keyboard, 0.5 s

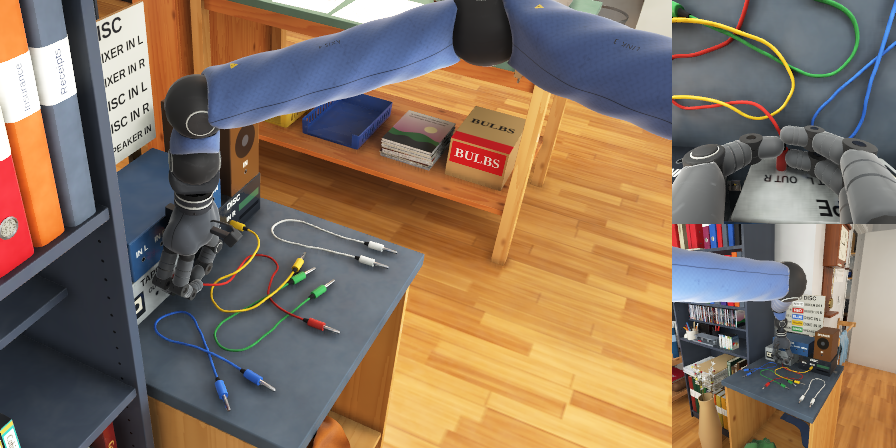R -196 843 939, -8 100 4, -44 0 -90, 0, tips 0 -12 158, 15 5 158, -15 13 161. Base. Camera 873, 4 60 80, 100 -7 0

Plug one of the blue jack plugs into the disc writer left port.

> d26 r27 s22 i4 q14 j5 z21 thumb 0 -12 2 index 0 12 2 middle 0 12 3
